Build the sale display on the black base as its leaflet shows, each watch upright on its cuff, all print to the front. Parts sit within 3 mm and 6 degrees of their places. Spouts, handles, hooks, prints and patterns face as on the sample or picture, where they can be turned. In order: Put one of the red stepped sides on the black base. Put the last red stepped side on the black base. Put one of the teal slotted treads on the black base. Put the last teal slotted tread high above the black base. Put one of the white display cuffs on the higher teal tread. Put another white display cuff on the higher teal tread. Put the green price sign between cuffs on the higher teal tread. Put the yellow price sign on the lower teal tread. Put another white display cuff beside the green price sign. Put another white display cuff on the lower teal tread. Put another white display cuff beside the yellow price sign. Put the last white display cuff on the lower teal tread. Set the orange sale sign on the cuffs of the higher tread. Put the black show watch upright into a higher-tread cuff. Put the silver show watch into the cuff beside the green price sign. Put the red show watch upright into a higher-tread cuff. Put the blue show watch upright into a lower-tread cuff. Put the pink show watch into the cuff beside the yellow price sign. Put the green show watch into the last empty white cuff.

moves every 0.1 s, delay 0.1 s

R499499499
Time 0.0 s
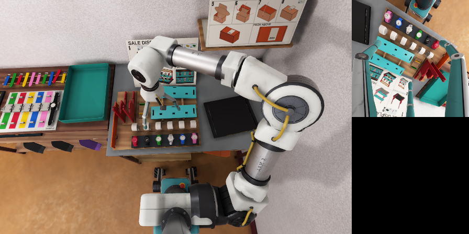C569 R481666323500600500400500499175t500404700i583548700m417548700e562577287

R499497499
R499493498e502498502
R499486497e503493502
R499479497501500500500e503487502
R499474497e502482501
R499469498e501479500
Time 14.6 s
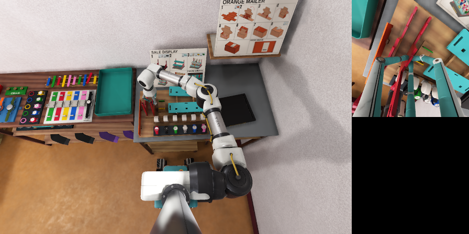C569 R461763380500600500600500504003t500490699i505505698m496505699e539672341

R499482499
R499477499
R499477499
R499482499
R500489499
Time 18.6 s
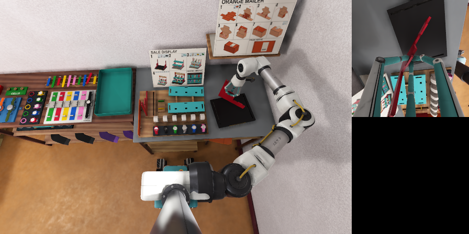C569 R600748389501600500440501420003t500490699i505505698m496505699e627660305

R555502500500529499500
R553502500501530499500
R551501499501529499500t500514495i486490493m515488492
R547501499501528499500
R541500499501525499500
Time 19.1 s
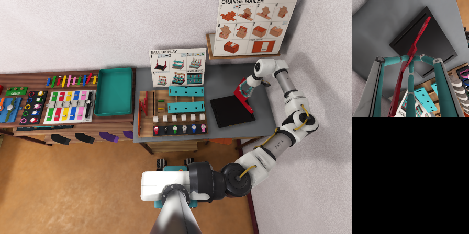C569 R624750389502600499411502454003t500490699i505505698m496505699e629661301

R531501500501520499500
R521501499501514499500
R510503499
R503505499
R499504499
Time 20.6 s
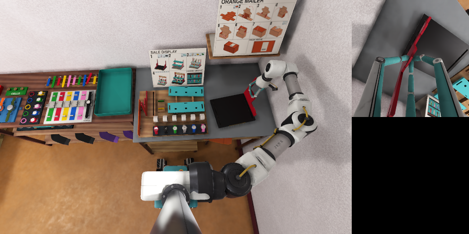C569 R637753390502600500402502481003t500490699i505505698m496505699e629663301

hold
hold
R499502499
R500507499500500501500
R501513499
R502515499
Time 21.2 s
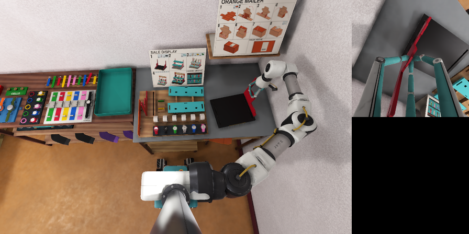C569 R638755389502600500402502481003t500490699i505505698m496505699e629664302

R501514499501500501500
R500511498
R499508498
R499507499
R499507499
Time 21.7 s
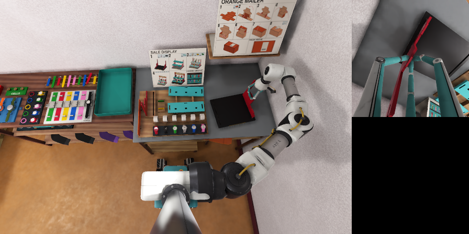C569 R638761390501600500402501481003t500490699i505505698m496505699e628666302

R499506499
R498503498
R498500498
hold
hold
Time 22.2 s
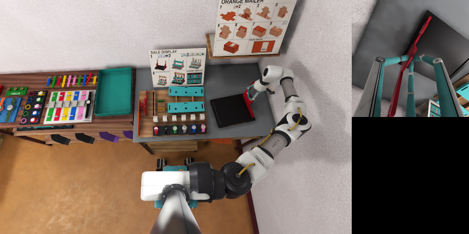C569 R638764390501600500402501481003t500490699i505505698m496505699e627667302

hold
R499498499t500507498i493495497m507493497
Rt500500499i500500501m500500501
Rt500499500i501500500m499501500
Rt500499500i501501500
Rt500499500i502501499m498501499
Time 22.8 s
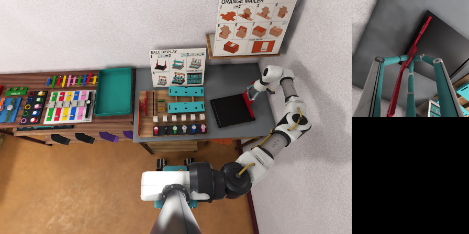C569 R638764390501600500402501481008t500487700i507506698m494506699e627667303

Rt500498500i502501500m498501500
Rt500494500i507503500m491503500
Rt500496500i506502501
Ri505501501
Ri503500501m498500500
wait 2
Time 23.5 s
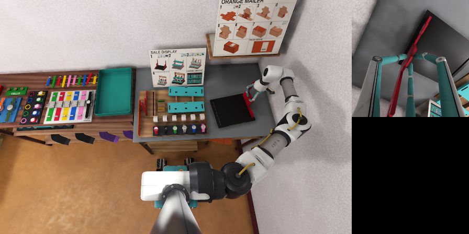C569 R638764390501600500402501481022t500482699i515508700m485509699e627667303

R498493498
R498487498
R498479498
R498476498t500497500i503502500m497502500
R493478498t500492500i507504500m493504500e501490501
R486483497500499500500t500493500
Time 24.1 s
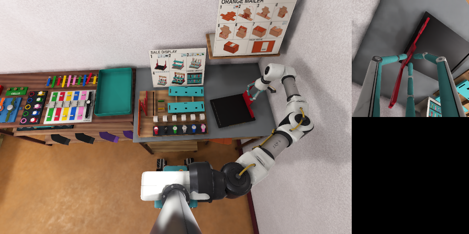C569 R638758390501600500402501481025t500480699i516509700m484510699e629664301

R472485495500497500500
R458486493500496500500
R442486492499493500500
R430486492499492500500
R422486493500490500500
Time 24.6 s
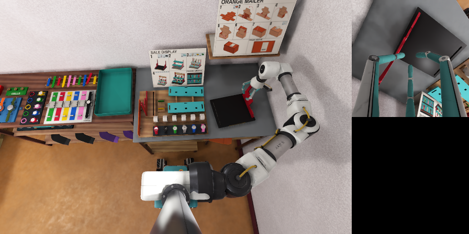C569 R625753388501600500403501476037t500475699i522512700m478513699e630661300

R419488493500489500500
R418490493500488501500
R418492494499487501500e484498522
R418494495499486501500e480499526
R418495496499486500500e476499529
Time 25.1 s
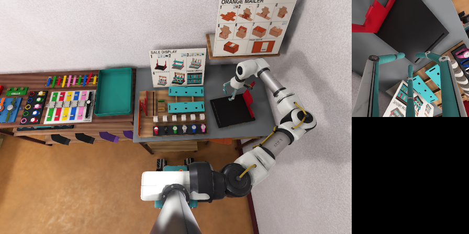C569 R588748386501600500409501459037t500475699i522512700m478513699e625660308

R417497496500486500500e473502530
R417497497500486500500e468501533
R417498497500487501500
R418499497500487501500
R418500497500487501500
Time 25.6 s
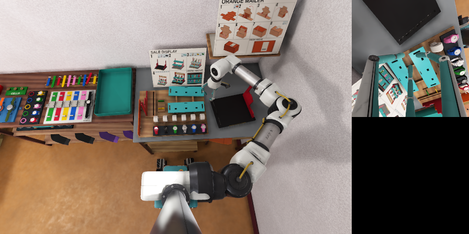C569 R557747385501600500418501442037t500475699i522512700m478513699e614659319

R418501497500487500500
R418501497500487500500
R418501497500487500500
R418500497500488501500
R418500496500488501500
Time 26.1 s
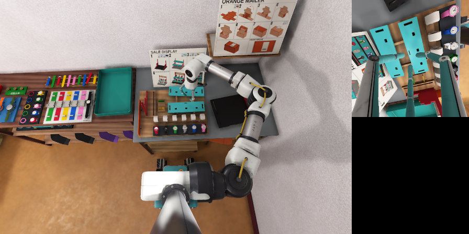C569 R519747384501600500433500426037t500475699i522512700m478513699e588662336

R418501496500489501500
R418501495500489500500
R418501495501490500500
R418500494501491500500
R419500493501492501500
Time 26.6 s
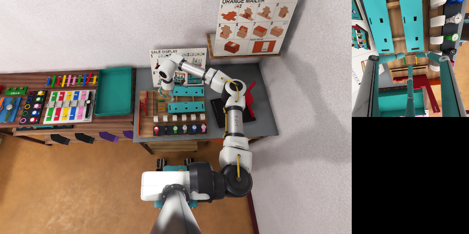C569 R487748383501600499444500417037t500475699i522512700m478513699e565664342

R421500493501493501500
R429499493501495501500
R440499493501497500500
R456500494501498500500
R471501495
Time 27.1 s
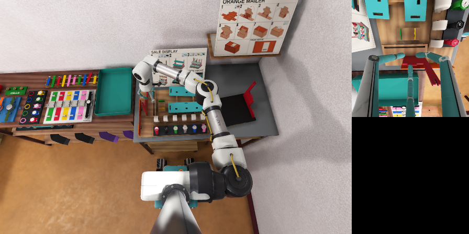C569 R456748380500600499452500412037t500475699i522512700m478513699e535665341

R485504498
R494507499
R498506499
hold
hold
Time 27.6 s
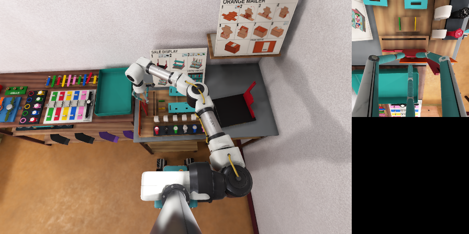C569 R449751380500600500453500411037t500475699i522512700m478513699e528666339

hold
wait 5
R500500499
hold
hold
R500503499
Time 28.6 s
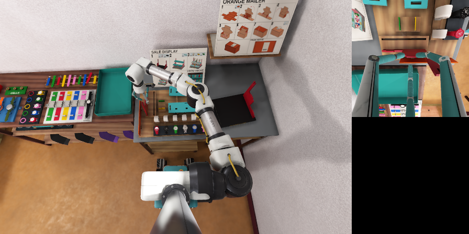C569 R449751380500600500453500411037t500475699i522512700m478513699e528666340

R500507498
R500515498
R500521498
R500524499
R500522499
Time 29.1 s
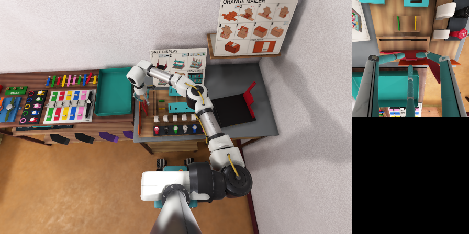C569 R449758380500600500453500412037t500475699i522512700m478513699e527670339

R500517499
R500512499500500500500
R499507498
hold
hold
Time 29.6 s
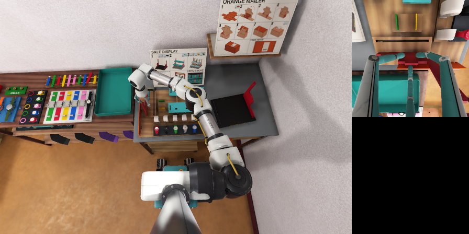C569 R449763380500600500453500411037t500475699i522512700m478513699e526673338

Rt500503500i497499500m502499500
Rt500505500i495497500m504498500
Rt500505500
Rt500505500i495497500m504498500
Rt500505500i495497500m504498500
Rt500505500i495497500m504498500
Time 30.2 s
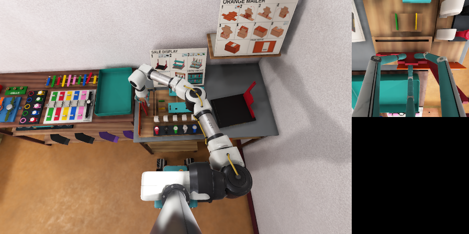C569 R449763380500600500453500412024t500481699i516509700m483510699e526673338

Rt500505500i495497500m504497500
Rt500505500i495497500m504497500
Rt500505500i495497500m504497500
Rt500505500i495497500m504498500
Rt500505500i495497500m500501500
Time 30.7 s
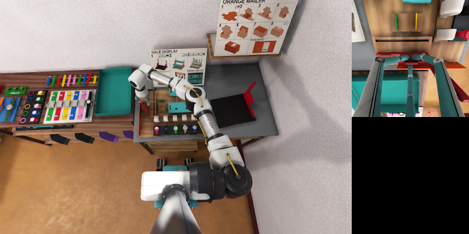C569 R449763380500600500453500412009t500490700i508504700m488507700e526673338

Rt500501500i494497500
Rt500503499i495498498m507496498
Rt500508496i489495494m513492495
Rt500513494i484491491m519489492
Ri483492491
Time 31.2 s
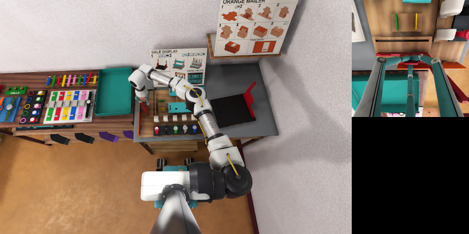C569 R449763379500600500453500412002t500494698i504501699m489506699e526673338

Rt500511496m519490492
Rt500511496
Ri484492493
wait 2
R500494499
R500490499
R500482499
R499478499
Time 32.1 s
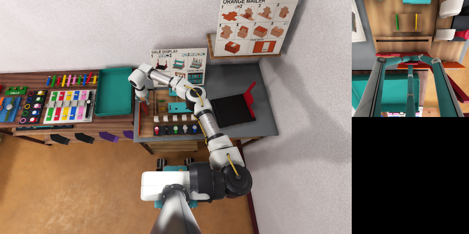C569 R449761379500600500453500412002t500494698i504502699m489506699e527672338

R499477499
R499482499
R499489498i484492493
Ri485493493m518489492
R499497499
